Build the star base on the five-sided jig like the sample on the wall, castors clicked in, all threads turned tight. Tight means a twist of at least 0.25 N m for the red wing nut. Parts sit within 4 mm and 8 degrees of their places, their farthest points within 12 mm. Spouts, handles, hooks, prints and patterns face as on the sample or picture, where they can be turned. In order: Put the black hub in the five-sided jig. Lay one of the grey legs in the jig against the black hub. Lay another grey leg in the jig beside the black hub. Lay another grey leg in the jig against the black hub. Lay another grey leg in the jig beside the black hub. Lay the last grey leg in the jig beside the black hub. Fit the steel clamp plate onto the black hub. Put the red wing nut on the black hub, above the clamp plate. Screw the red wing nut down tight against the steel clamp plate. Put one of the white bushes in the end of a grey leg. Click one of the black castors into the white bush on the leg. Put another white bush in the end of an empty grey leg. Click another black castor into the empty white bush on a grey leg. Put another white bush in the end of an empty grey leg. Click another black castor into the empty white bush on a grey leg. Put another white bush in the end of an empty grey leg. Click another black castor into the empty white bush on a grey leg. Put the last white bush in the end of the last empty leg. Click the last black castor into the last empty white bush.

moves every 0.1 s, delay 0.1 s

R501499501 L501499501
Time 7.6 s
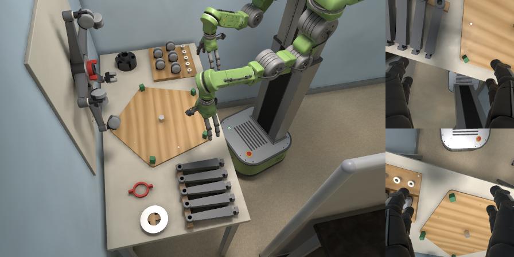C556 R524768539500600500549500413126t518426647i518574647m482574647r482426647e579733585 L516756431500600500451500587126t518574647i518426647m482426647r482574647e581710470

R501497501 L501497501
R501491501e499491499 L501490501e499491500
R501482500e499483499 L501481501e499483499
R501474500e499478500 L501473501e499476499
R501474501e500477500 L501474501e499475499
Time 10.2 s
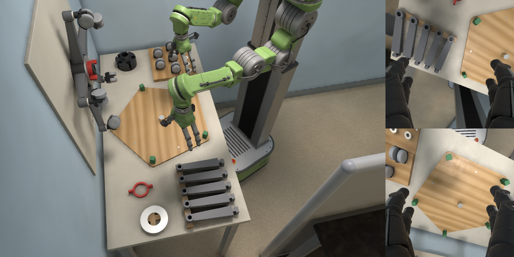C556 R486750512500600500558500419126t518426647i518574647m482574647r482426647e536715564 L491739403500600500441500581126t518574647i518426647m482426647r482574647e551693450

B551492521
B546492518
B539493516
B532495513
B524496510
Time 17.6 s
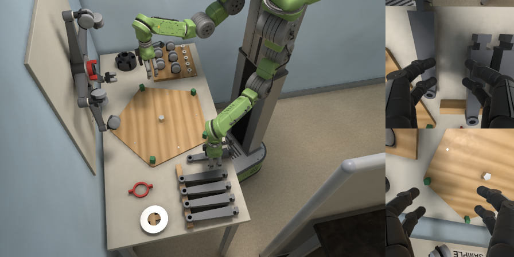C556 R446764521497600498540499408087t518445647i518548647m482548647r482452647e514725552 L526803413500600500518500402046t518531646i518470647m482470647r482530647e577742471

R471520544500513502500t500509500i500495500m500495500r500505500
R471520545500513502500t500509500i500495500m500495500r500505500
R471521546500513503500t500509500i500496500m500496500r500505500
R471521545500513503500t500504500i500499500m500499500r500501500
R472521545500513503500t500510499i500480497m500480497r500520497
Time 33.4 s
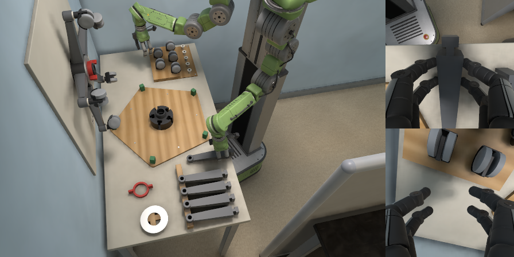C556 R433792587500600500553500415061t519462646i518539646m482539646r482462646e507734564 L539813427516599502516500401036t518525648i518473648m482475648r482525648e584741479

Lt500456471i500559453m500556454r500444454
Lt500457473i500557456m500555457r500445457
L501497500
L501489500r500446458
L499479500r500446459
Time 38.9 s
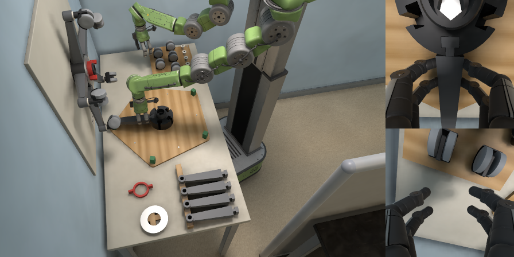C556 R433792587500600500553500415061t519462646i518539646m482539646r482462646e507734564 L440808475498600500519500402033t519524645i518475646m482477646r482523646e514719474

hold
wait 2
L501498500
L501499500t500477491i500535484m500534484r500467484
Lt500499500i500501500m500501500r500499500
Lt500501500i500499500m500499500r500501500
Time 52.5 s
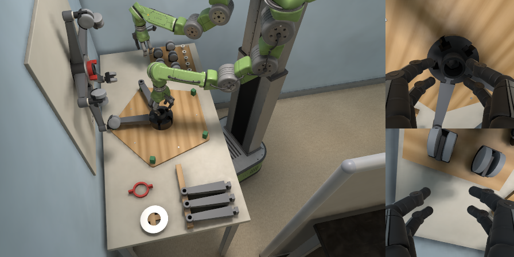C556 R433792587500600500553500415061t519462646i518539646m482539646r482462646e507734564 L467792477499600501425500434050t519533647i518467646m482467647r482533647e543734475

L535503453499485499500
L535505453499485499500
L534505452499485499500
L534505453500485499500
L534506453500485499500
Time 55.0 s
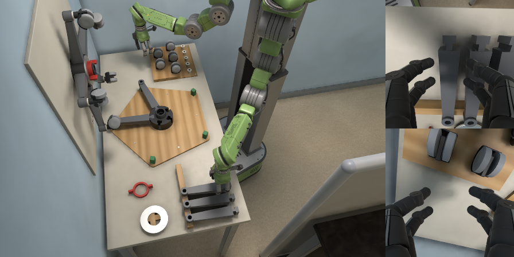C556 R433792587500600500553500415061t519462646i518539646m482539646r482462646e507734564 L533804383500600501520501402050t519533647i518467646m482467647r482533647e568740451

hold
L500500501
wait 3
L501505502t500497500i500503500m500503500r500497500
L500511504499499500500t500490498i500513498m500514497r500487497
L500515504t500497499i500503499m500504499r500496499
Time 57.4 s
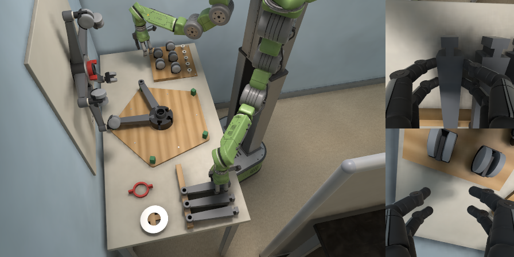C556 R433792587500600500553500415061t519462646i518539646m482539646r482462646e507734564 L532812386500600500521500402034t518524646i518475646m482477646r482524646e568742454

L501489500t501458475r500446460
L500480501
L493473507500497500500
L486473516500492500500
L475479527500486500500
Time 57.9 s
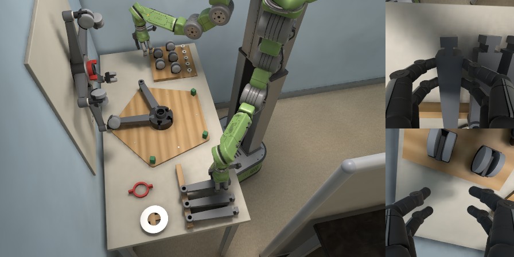C556 R433792587500600500553500415061t519462646i518539646m482539646r482462646e507734564 L531805387500600500522500402033t519524645i518474646m482477646r482524646e568741454

L466487536500482500500
L462492541500480500500
L461492542500479501500
L462492541500479501500
L462493541501479501500
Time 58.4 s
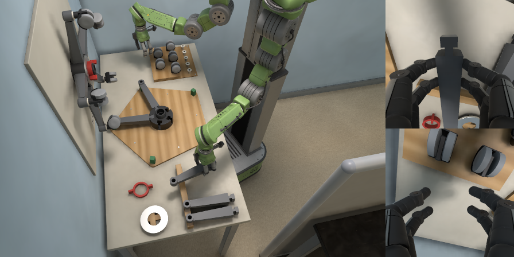C556 R433792587500600500553500415061t519462646i518539646m482539646r482462646e507734564 L515799404501600499550499414033t519524645i518474646m482477646r482524646e567741461

L462493541501479501500
L461492541500479501500
L461492541500479501500
L461493541501479501500
L462493541501479501500
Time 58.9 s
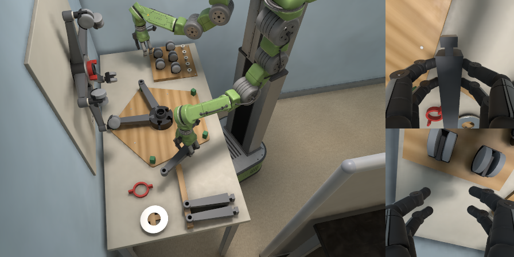C556 R433792587500600500553500415061t519462646i518539646m482539646r482462646e507734564 L495795425501600499579499438033t519524645i518474646m482477646r482524646e561741463

L462493541500479501500
L462493541500480501500
L462495540500480501500
L466498535500482501500
L472502530501484501500
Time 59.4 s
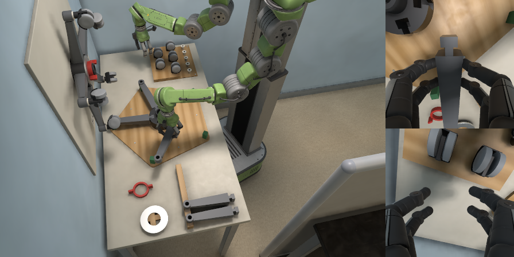C556 R433792587500600500553500415061t519462646i518539646m482539646r482462646e507734564 L473793448501600499596499474033t519524645i518474646m482477646r482524646e546738466

L480504521501489501500
L488503513500493501500
L495501506
Lt499459476i500557457m500553459
L502499500500500501500
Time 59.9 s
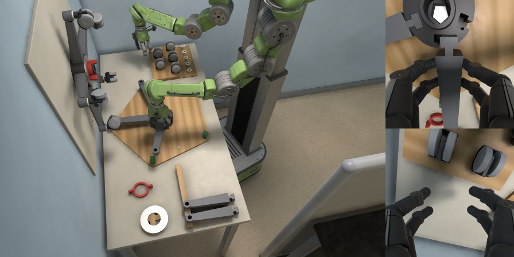C556 R433792587500600500553500415061t519462646i518539646m482539646r482462646e507734564 L465795456501600500599499488033t519524645i518474646m482477646r482524646e541737467

L502499499
L500499499
L494499499500501501500
L489500500499502501500
L490501500499502501500
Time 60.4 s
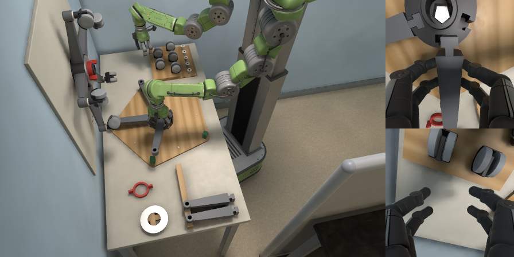C556 R433792587500600500553500415061t519462646i518539646m482539646r482462646e507734564 L464795456500600500599500488033t518524645i518475646m482477646r482524646e540737467

L494500500
L498501500
L500502500
L502507500498500500500
L502509501497500501500
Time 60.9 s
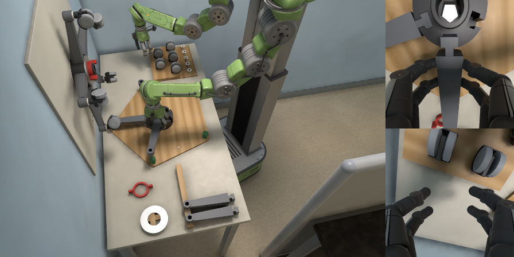C556 R433792587500600500553500415061t519462646i518539646m482539646r482462646e507734564 L460796456499600500599500486033t518524645i518475646m482477646r482524646e537736467

L502507501
hold
hold
hold
L502509500
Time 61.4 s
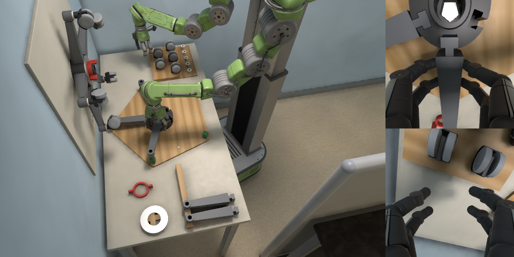C556 R433792587500600500553500415061t519462646i518539646m482539646r482462646e507734564 L460798456499600498599501486033t518524645i518475646m482477646r482524646e538736468

L502515500498500500500
L502519501
L502519501
L502518500t501459477i500556459
L502515500498500500500
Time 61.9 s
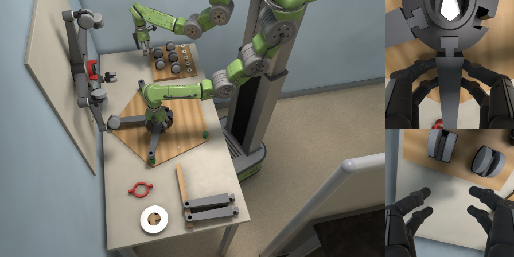C556 R433792587500600500553500415061t519462646i518539646m482539646r482462646e507734564 L460805457499600497599501486033t518524645i518475646m482477646r482524646e537737468

L502511501
L502508501
L502502499500500500500
L502499498502500500500
L502498498502499500500
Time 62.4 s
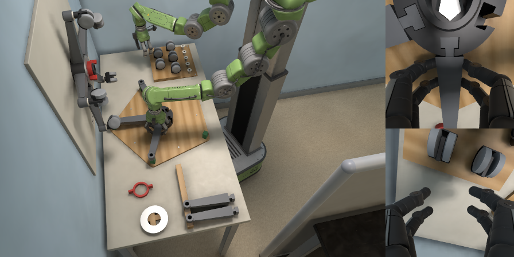C556 R434792587500600500553500415061t519462646i518539646m482539646r482462646e507734564 L460807457499600497599501485033t518524645i518475646m482477646r482524646e537737468

hold
hold
hold
L501499500500500500500t500477491i500535484m500532484r500467485
L501500500t500501500i500501500m500501500r500499500
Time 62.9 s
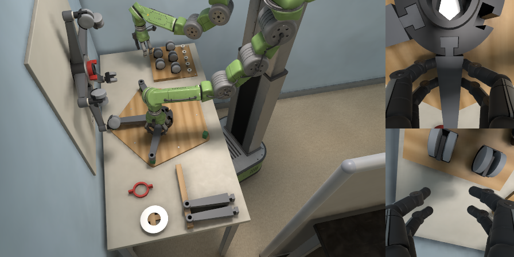C556 R433792587500600500553500415061t519462646i518539646m482539646r482462646e507734564 L460807456499600499599501486033t518524645i518475646m482478646r482524646e537737467

Li500499500m500499500r500501500
L501498499t500501500i500499500m500499500r500501500
L502490499t500501500i500499500m500499500r500501500
L503480498500501500500t500502500i500499500m500499500r500501500
L511475489500505500500t500506500i500495500m500493500r500506500
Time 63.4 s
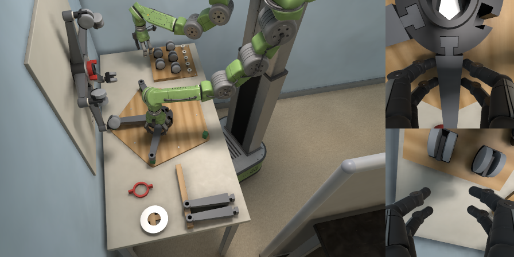C556 R433792587500600500553500415061t519462646i518539646m482539646r482462646e507734564 L460806456499600499599501486040t518527646i518471646m482474646r482527646e537737467

L522476478500509500500i500496500r500506500
L531483466500513500500t500504501
L537491459500516500500
L540498455500517499500i500499500
L540501455500518499500
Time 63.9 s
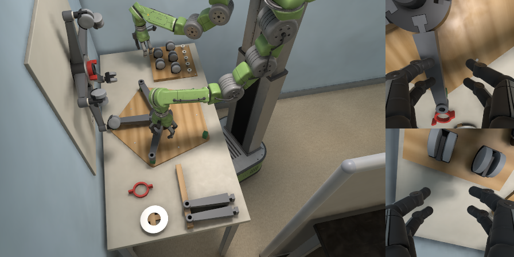C556 R433792587500600500553500415061t519462646i518539646m482539646r482462646e507734564 L473796442498600500594502466049t518533647i518468646m482468646r482533646e549740463

L539503455500518499500
L540504456499518499500
L540504455499518499500
L540503455499518500500
L540503455499518500500
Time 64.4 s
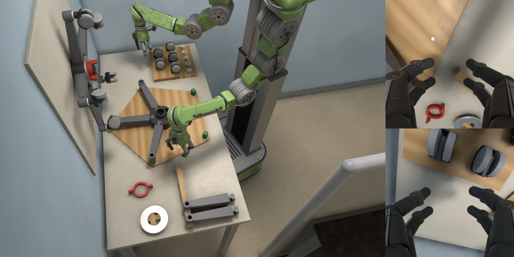C556 R433792587500600500553500415061t519462646i518539646m482539646r482462646e507734564 L491798421499600500580501441050t518533647i518467646m482468646r482533646e558741461

L541504456499518499500
L539504456499517499500
L539504456500517499500
L539504455500518499500
L539503455499518500500
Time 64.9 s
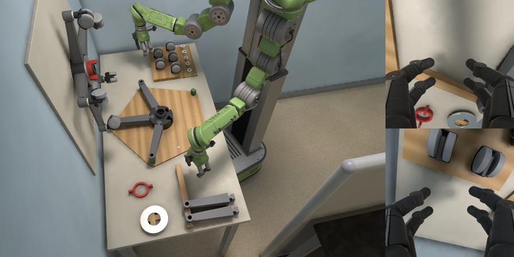C556 R433792587500600500553500415061t519462646i518539646m482539646r482462646e507734564 L511799398499600500558501419050t518533647i518467646m482468646r482533646e563741455

L539504456499518500500
L539505457499518499500
L536506461499516499500
L530506467499513500500
L522506476499510500500
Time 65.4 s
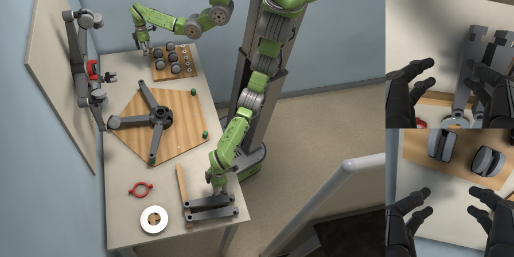C556 R433792587500600500553500415061t519462646i518539646m482539646r482462646e507734564 L532803375499600501529501404050t518533647i518467646m482468646r482533646e565738443

L514504484499506499500
L507502493499503499500
hold
hold
hold
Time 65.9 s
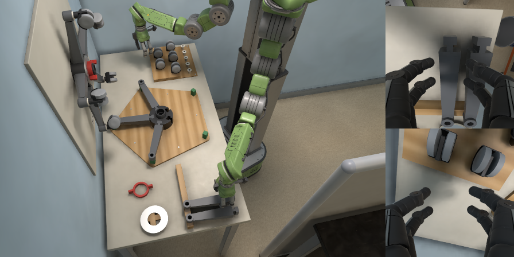C556 R433792587500600500553500415061t519462646i518539646m482539646r482462646e507734564 L536804369500600500521500402050t518533647i518467646m482468646r482533646e565737440

L501500501
L501501501t500498500i500502500m500502500r500498500
L499505502t500493499i500509499m500509499r500491499
L498510503t500498500i500502500m500501500r500498500
L498513503500501500500
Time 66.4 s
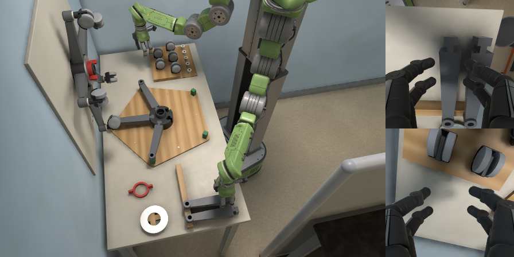C556 R433792587500600500553500415061t519462646i518539646m482539646r482462646e507734564 L536805369500600500521500402045t518531647i518470646m482470646r482530646e565737440

L499514502
L499511503
L500509505
hold
hold
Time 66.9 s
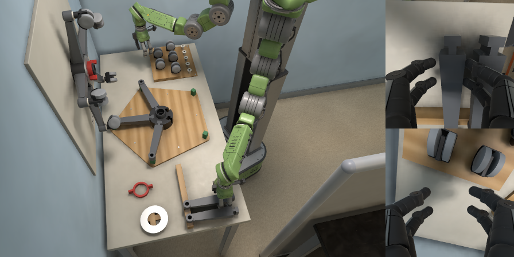C556 R433792587500600500553500415061t519462646i518539646m482539646r482462646e507734564 L535811370500600500520500402045t518531647i518470646m482469646r482531646e565738441

L500499501
hold
Lt500497500i500502500m500502500r500498500
L501500500t500491500i500508500m500508500r500492500
Lt500488500i500512500m500511500r500488500
L501500501t500501500i500512500m500511500r500488500
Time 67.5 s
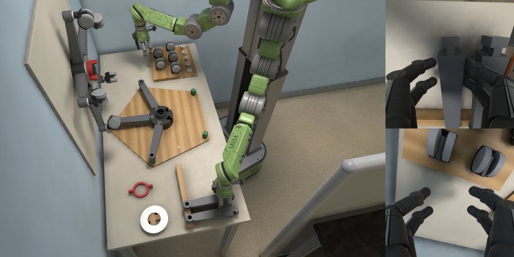C556 R433792587500600500553500415061t519462646i518539646m482539646r482462646e507734564 L535812371500600500520500402038t518526647i518473647m482473646r482527647e565738441

Lt500491497i500513496m500510497r500489497
Lt500473488i500537482m500533484r500465483
Lt500457476i500552464m500549466r500447463
Lt500455472i500557457m500553459r500444457
L501497500t500456473m500553460r500445459
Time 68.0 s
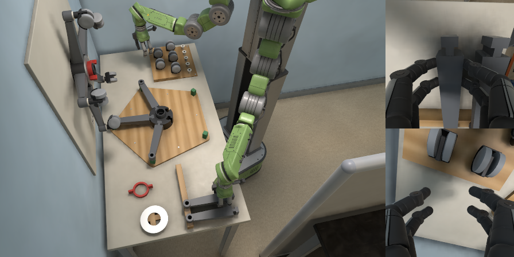C556 R433792587500600500553500415061t519462646i518539646m482539646r482462646e507734564 L535812371500600500520500402034t518525646i518475646m482478646r482524646e565739441

L501489500
L499479502t500457474
L494473509500506500500
L487472521500513500500
L478478533500521500500
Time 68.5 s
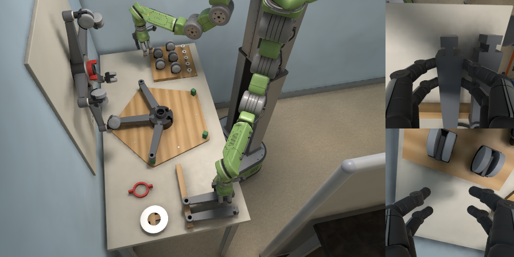C556 R433792586500600500553500415061t519462646i518539646m482539646r482462646e507734564 L534806372500600500517500402033t518524646i518475646m482477646r482524646e565738443

L471486544500527501500
L468492549501531501500
L469492550500532500500
L470492550500532500500
L471493551501531501500
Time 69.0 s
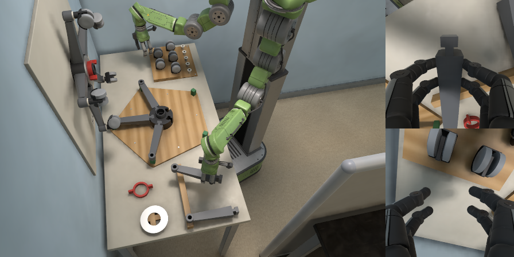C556 R433792587500600500553500415061t519462646i518539646m482539646r482462646e507734564 L519798396501600499466499406033t518524646i518475646m482477646r482524646e566740458

L472493552501531501500
L473493552501532501500
L474492553501532501500
L476492553501532500500
L477492554501531500500
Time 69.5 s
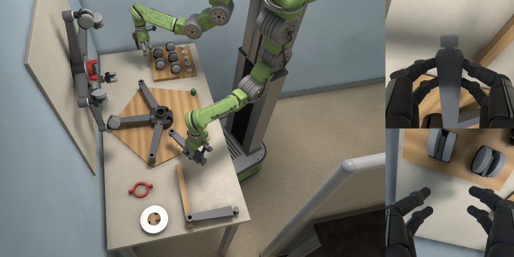C556 R433792587500600500553500415061t519462646i518539646m482539646r482462646e507734564 L506795419500600499425500434033t518524646i518475646m482477646r482524646e568740465

L477492554501532501500
L479493554501531501500
L480492554501532501500
L482493555502532500500
L482492556502532500500
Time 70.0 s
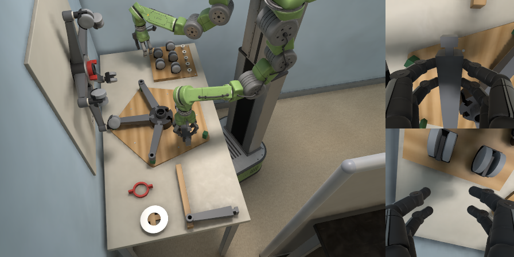C556 R433792587500600500553500415061t519462646i518539646m482539646r482462646e507734564 L494791447500600499401500484033t518524646i518475646m482477646r482524646e568739470

L483492557501531500500
L485492556501531501500
L486494557501531501500
L487497555502530500500
L489504548501526500500
